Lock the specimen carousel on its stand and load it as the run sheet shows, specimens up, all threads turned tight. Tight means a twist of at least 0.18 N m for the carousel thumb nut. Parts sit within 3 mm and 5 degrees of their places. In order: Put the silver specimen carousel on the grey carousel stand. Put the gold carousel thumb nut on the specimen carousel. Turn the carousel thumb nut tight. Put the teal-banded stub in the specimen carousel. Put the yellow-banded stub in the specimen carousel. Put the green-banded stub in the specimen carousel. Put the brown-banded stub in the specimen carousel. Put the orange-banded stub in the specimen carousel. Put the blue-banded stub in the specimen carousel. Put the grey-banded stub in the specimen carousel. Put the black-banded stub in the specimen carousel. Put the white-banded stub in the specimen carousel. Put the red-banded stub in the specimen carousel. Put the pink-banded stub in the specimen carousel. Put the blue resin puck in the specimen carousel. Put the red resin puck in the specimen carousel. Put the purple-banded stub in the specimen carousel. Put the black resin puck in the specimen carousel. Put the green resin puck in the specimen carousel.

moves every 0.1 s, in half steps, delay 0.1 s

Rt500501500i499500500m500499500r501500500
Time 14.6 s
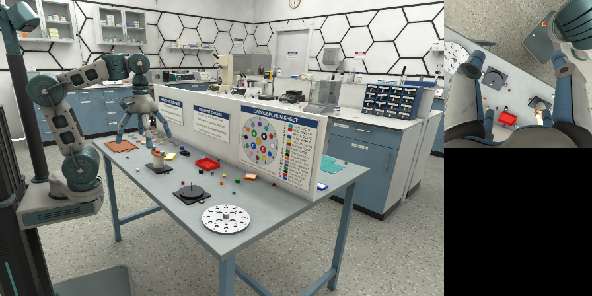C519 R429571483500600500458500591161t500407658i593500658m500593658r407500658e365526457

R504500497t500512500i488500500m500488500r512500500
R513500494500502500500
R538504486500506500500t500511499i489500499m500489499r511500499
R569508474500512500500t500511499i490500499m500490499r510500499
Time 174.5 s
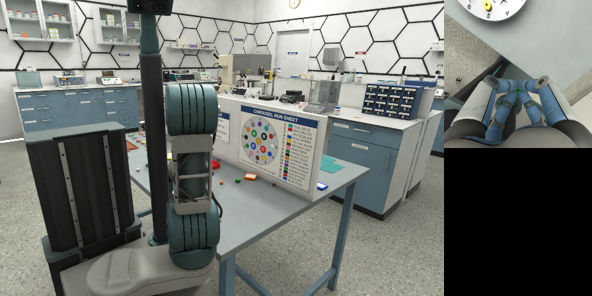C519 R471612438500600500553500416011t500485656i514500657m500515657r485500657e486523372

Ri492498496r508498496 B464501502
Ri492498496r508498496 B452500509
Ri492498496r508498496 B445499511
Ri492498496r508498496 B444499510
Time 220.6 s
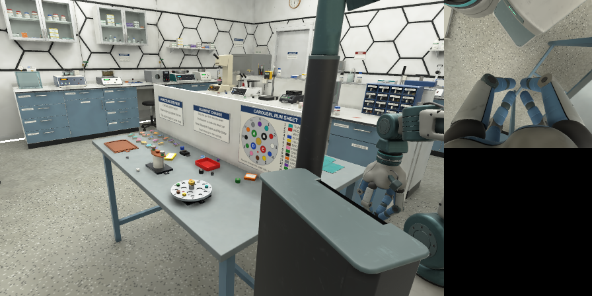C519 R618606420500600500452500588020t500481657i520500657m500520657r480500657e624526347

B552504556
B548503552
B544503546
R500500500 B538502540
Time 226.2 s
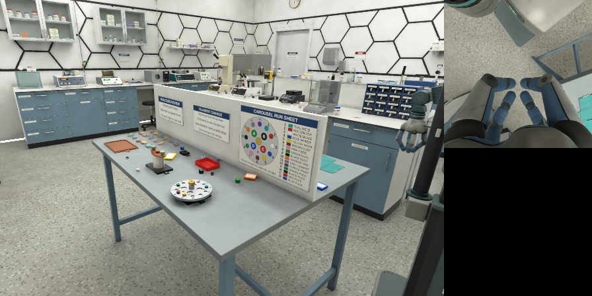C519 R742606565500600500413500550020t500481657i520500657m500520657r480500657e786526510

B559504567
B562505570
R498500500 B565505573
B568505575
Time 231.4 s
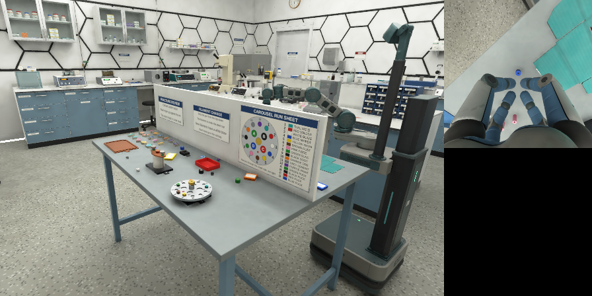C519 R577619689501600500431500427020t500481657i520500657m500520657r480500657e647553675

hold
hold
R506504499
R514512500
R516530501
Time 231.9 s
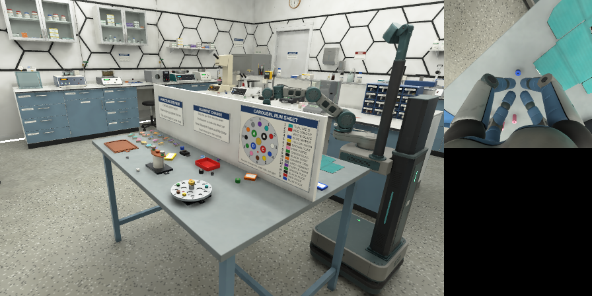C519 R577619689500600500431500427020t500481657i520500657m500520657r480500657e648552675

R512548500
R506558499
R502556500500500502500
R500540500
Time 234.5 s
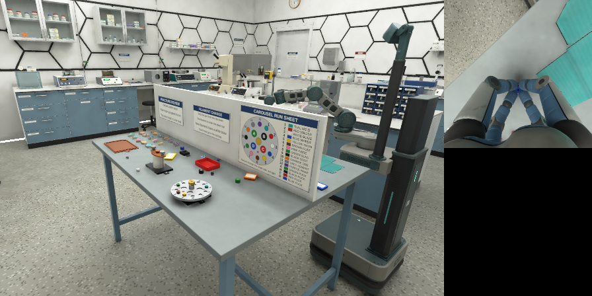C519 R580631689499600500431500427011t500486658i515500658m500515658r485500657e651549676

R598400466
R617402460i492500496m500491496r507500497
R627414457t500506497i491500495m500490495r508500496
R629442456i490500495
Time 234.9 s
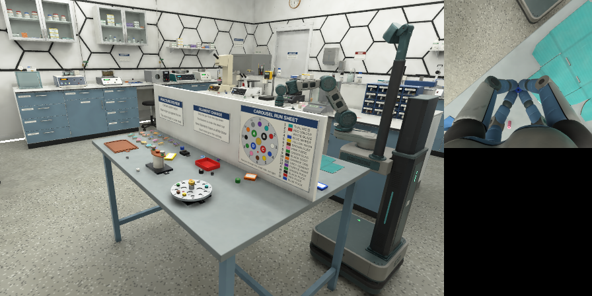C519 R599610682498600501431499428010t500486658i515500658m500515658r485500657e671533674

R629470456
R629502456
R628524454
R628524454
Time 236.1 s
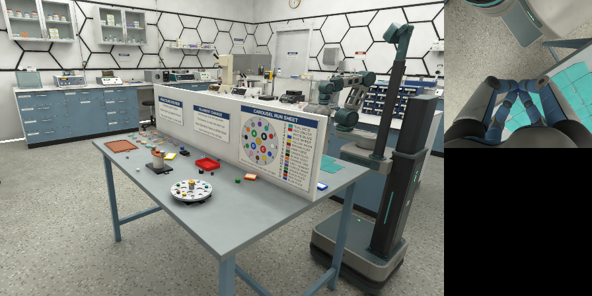C519 R661606660499600500431500427010t500486657i515500657m500515658r486500657e730527680

hold
hold
B497500496
B492500490
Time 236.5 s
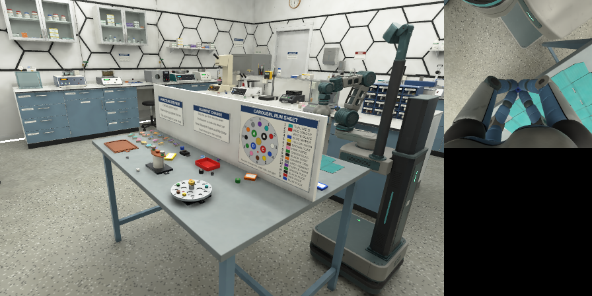C519 R661606660499600500431500427011t500486657i515500657m500515658r485500657e729527680

B486500483
B480500477
B474501471
R502498500 B468501465
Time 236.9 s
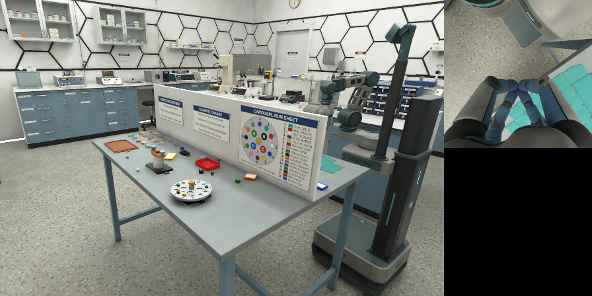C519 R666606660500600500428500431011t500486657i515500657m500515658r485500657e735527676

B463501460
R502500500 B459502454
B454502447
B449503443
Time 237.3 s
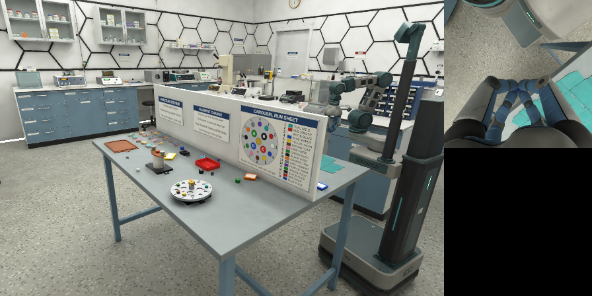C519 R679606657500600500420500440011t500486657i515500657m500515658r485500657e750527664

B445503438
B442503433
B439504430
B435504426
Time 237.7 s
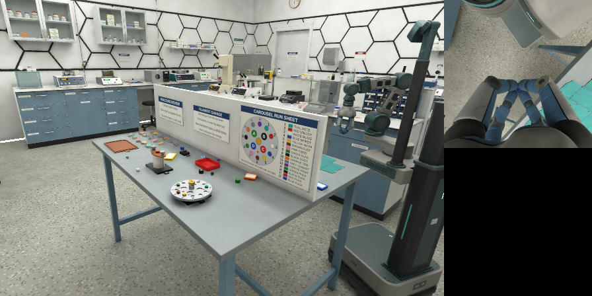C519 R698606649500600500410500457011t500486657i515500657m500515658r485500657e769527643

B433505424
B431505421
R500500502 B430506419
B428506419
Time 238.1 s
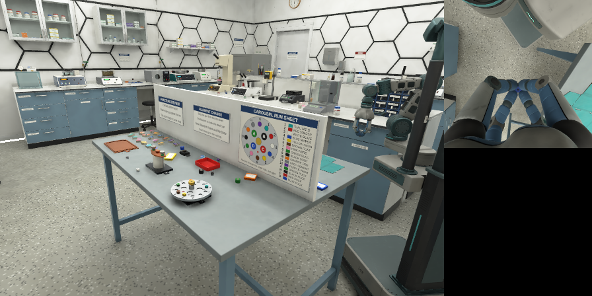C519 R717606637500600500403500476011t500486657i515500657m500515658r485500657e787527612

B428506419
B428506420
B428506419
B429506420
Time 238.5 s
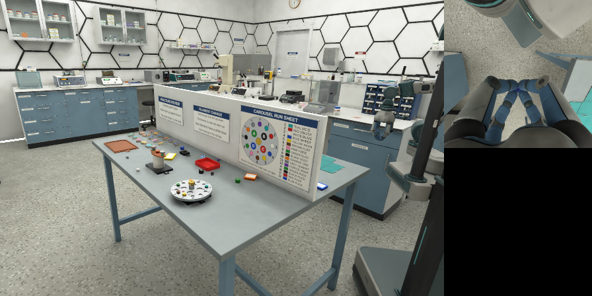C519 R738606615500600500400500505011t500486657i515500657m500515658r485500657e797527575

B430506422
B432505424
Ri495500498 B435505427
B437505429
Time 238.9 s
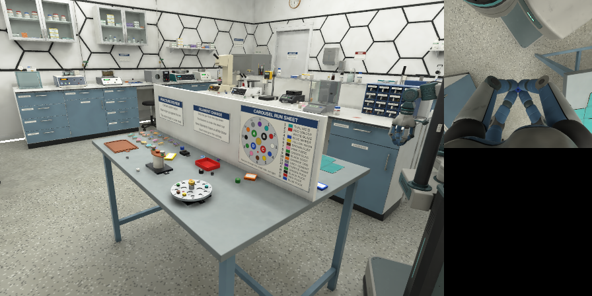C519 R750606591500600501404500529011t500486657i515500657m500515658r485500657e797527538

B440505433
B444504438
R498500500 B448504444
B452503449
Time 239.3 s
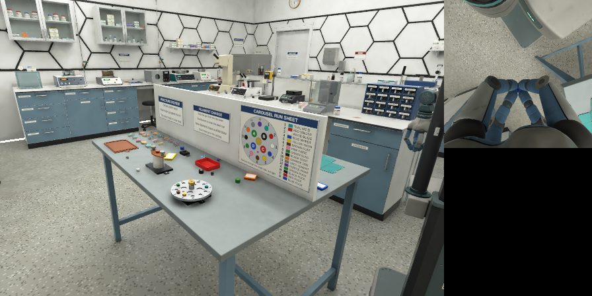C519 R755606569500600501413500549011t500486657i515500657m500515658r486500657e790527507

B457503454
B462502460
B467502467
B472501474
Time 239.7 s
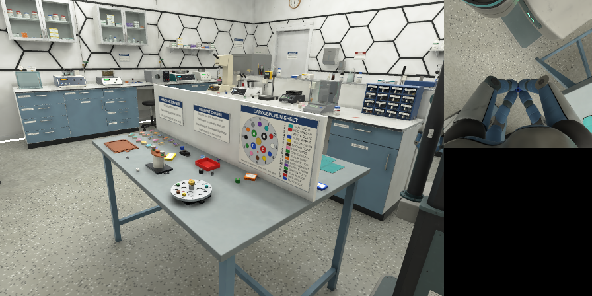C519 R756606552500600501422500563011t500486657i515500657m500515658r486500657e781527485

R500500502 B478501480
B484501486
R498500502 B489501490
hold
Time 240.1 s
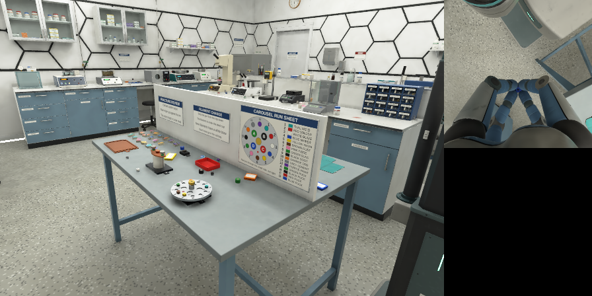C519 R755606543500600501427500568011t500486657i515500657m500515658r486500657e775527475

R500500500 B497501499
B492501499
B485501498
B477501502
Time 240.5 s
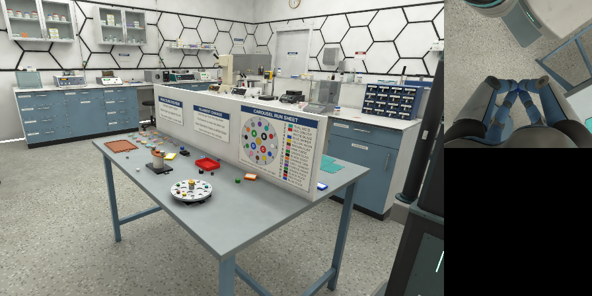C519 R754606542500600500428500569011t500486657i515500657m500515658r486500657e773527473

B470500506
B464500509
B458500509
B452499509
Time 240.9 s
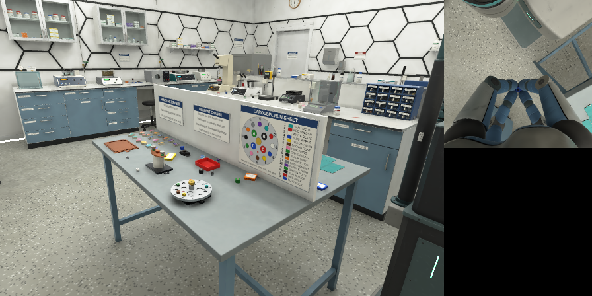C519 R745606533500600500429500570011t500486657i515500657m500515658r486500657e763527465

Ri494499497m501491495r505499497 B446499509
B442499508
B438498506
B435498506
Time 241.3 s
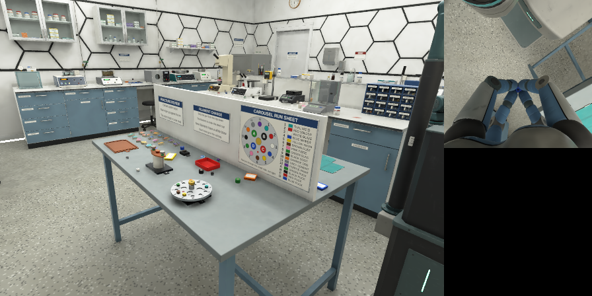C519 R726606519500600500428500570010t500486657i515500657m500515658r485500657e745527451

B432498504
B430498502
B429498502
B429498500
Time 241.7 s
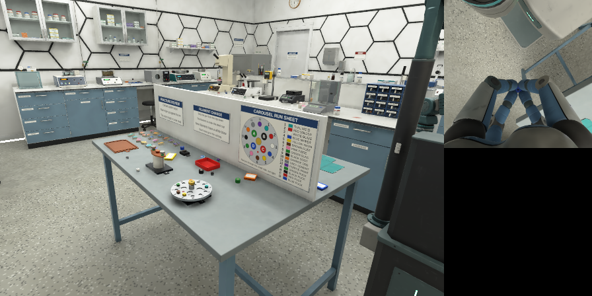C519 R702606501500600500427500569010t500486657i515500657m500515658r485500657e721527433

B429498499
B431499498
B433499497
B436499497
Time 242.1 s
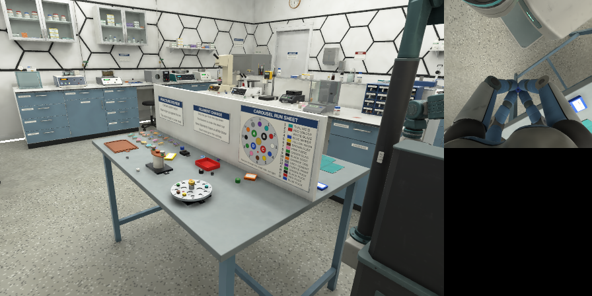C519 R677606482500600501427500568010t500486657i515500657m500515658r485500657e697527413

B439499498
B443499498
B448499498
B454499498
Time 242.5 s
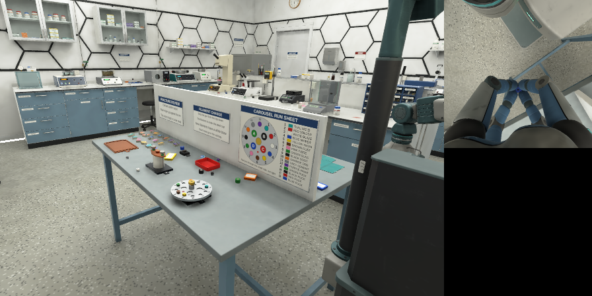C519 R655606465500600501427500568010t500486657i515500657m500515658r485500657e675527396

B460499498
B466499498
B472500497
B479500497
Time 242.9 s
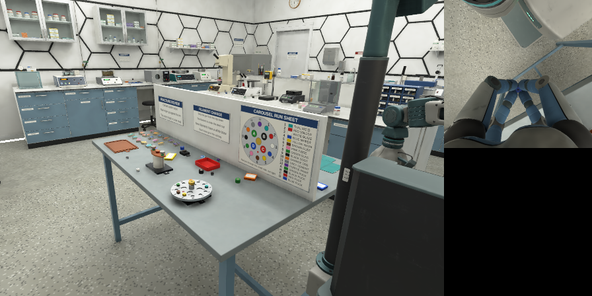C519 R641606453500600501427500568010t500486657i515500657m500515658r485500657e661527385

B487500498
hold
hold
hold
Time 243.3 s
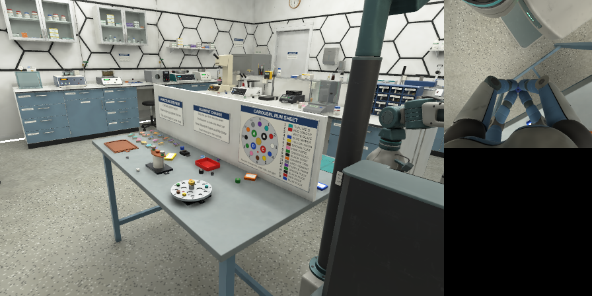C519 R637606449500600501427500569010t500486657i515500657m500515658r485500657e656527381

hold
B500500500
B498500497
B493500492
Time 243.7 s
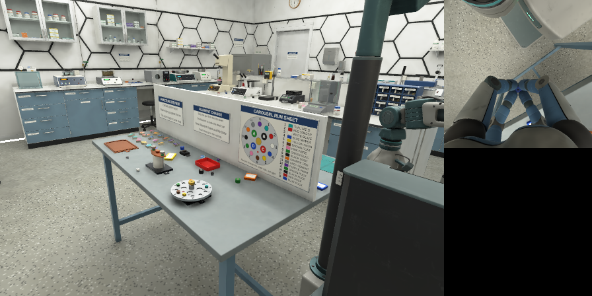C519 R637606449500600501428500569010t500486657i515500657m500515658r485500657e657527381

B487500485
B481500477
B476501470
B470501464
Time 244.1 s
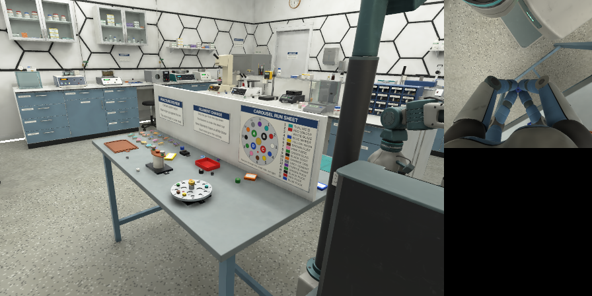C519 R636606445500600500430500571010t500486657i515500657m500515658r485500657e653527376

Ri495499498m501492496r505499498 B465502459
R500500498i495499498m501492496r505499498 B459502453
Ri494499498m501492496r505499498 B455502448
Ri494499497m501492496r505499498 B450503444
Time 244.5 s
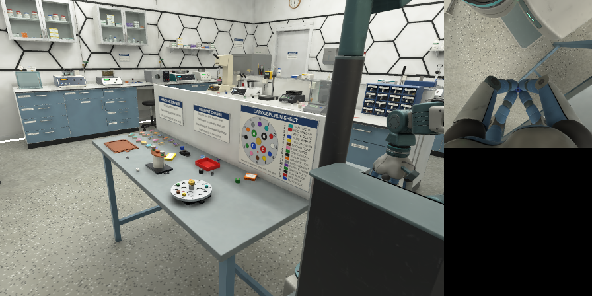C519 R634606432500600500439500579010t500486657i515500657m500515658r485500657e642527362

Ri494499497m501492496r505499498 B446504439
Ri494499497m501492496r505499498 B442504435
Ri495499498m501492496r505499498 B439504434
Ri495499498m501492496r505499498 B436505430
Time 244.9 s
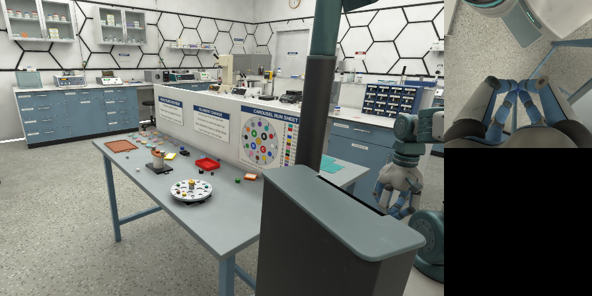C519 R626606414500600500455500589011t500486657i515500657m500515658r485500657e621527343

Ri494499498m501492496r505499498 B434505427
Ri494499497m501492496r505499498 B432505426
R500500500i494499497m501492496r505499498 B430506425
Ri494499497m501492496r505499497 B428506422
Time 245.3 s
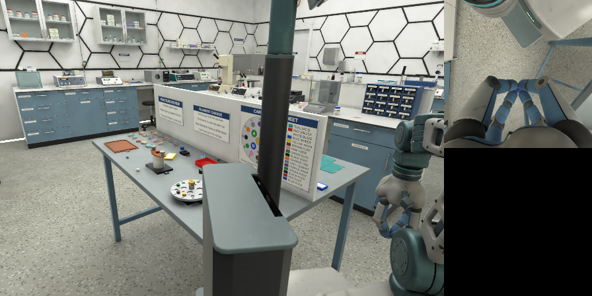C519 R612606393500600500476500597011t500486657i515500658m500515658r485500657e592527325

Ri494499497m501492496r505499497 B427506422
Ri494499497m501492496r505499497 B427506423
Ri494499497m501492496r505499498 B428506422
Ri494499497m501492496r505499498 B428506423
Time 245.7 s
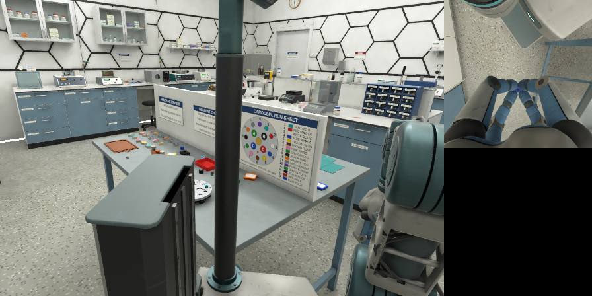C519 R592606375500600500500500600011t500486657i515500657m500515658r485500657e556527314

Ri494499497m501492496r505499498 B429506424
Ri494499498m501492496r505499498 B431506426
Ri494499498m501492496r505499498 B433505428
Ri494499497m501492496r505499498 B436505432
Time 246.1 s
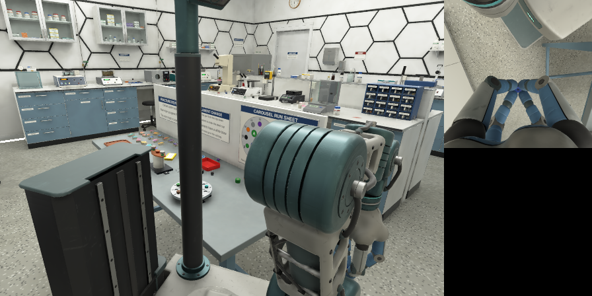C519 R568606362501600500524500597011t500486657i515500657m500515658r485500657e518527312

Ri494499497m501492496r505499498 B439505434
Ri494499497m501492496r505499498 B442505437
Ri494499497m501492496r505499497 B445504443
Ri494499497r505499497 B449503449
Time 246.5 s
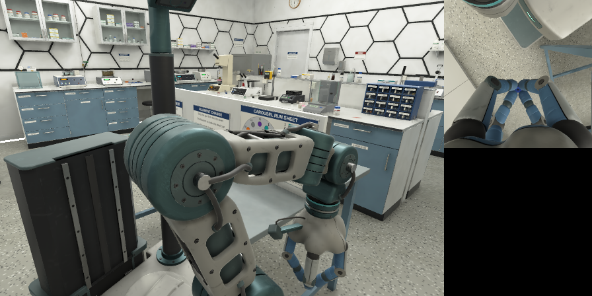C519 R546606356501600500545500589011t500486657i515500658m500515658r485500657e486527317

Ri494499497r505499498 B454503454
Ri494499497r505499498 B459503458
R502500500i494499497r505499498 B464502464
Ri494499497r505499498 B469502472
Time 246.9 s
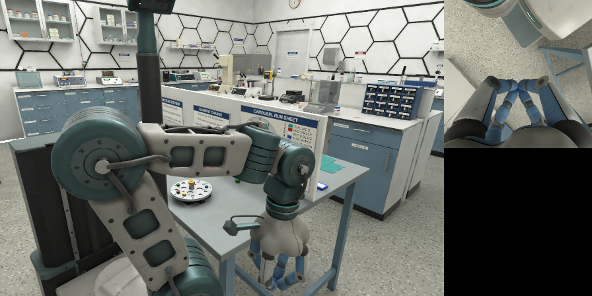C519 R528606354501600500559500581011t500486657i515500657m500515658r485500657e463527326

Ri494499497r505499498 B474501478
R500500500i494499497r505499497 B479501484
R500500502i494499497r505499497 B485501490
Ri494499497r505499497 B491501494
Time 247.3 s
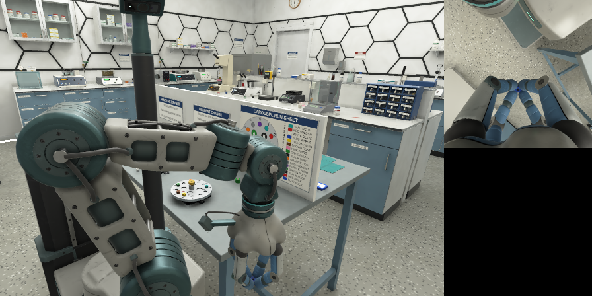C519 R518606355501600500566500575011t500486657i515500657m500515658r485500657e450527333

Ri494499497r505499498
Ri494499497r505499498 B497501499
Ri494499497r505499498 B491501498
Ri494498497r505499498 B483501498
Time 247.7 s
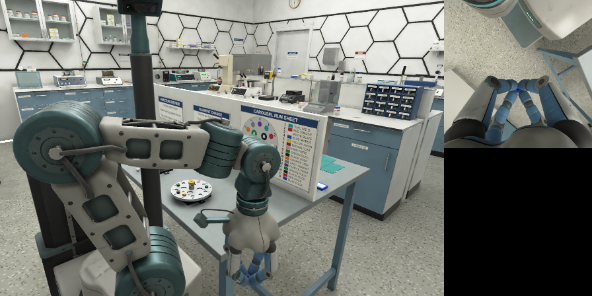C519 R516606357500600500566500575011t500486657i515500657m500515658r485500657e448527335

Ri494498497r505499498 B477500503
Ri494498498r505498498 B471500507
Ri494498498r505498498 B465500509
Ri494498497r505498498 B458500509
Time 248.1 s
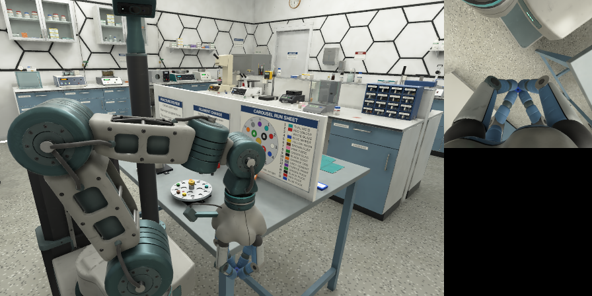C519 R510606363500600500568500574011t500486657i515500657m500515658r485500657e441527342

Ri494498497r505498498 B453499509
Ri494498497r505498498 B448499509
Ri494498497r505498497 B444498508
Ri494498497r505498497 B439498507
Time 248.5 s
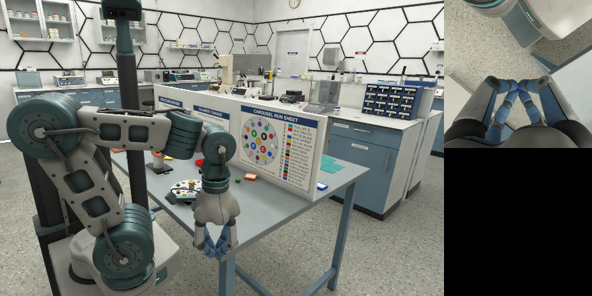C519 R498606376500600500567500574011t500486657i515500657m500515658r485500657e429527358

Ri494498497r505498498 B436498505
Ri494498497r505498498 B433498503
Ri494498497r505498498 B431498502
Ri494498497r505498498 B430498500
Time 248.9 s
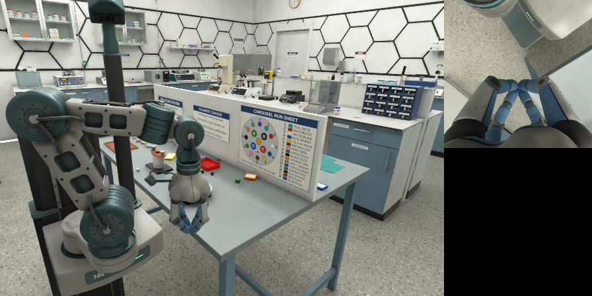C519 R479606401501600500567500575011t500486657i515500657m500515658r485500657e411527380

Ri494498497r505498498 B429498499
Ri494498497r505498497 B428499498
Ri494498497r505498497 B428499497
Ri494498497r505498497 B430499498
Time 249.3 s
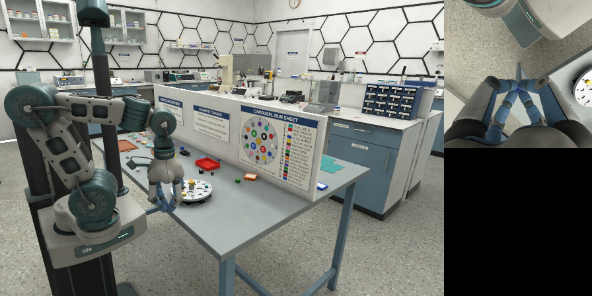C519 R459606425501600500566500575011t500486657i515500657m500515658r485500657e391527404

Ri494498497r505498498 B432499498
Ri494498497r505498498 B434499497
Ri494498497r505498498 B436499497
Ri494498497r505498498 B440499498
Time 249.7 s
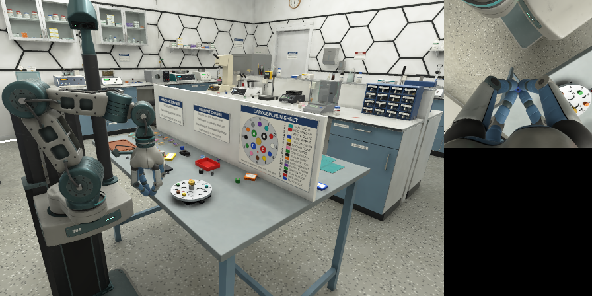C519 R439606449501600500566500575011t500486657i515500657m500515658r485500657e371527427

Ri494498497r505498498 B444499498
Ri494498498r505498498 B449500498
Ri494498498r505498498 B454500497
Ri494498497r505498498 B459500498
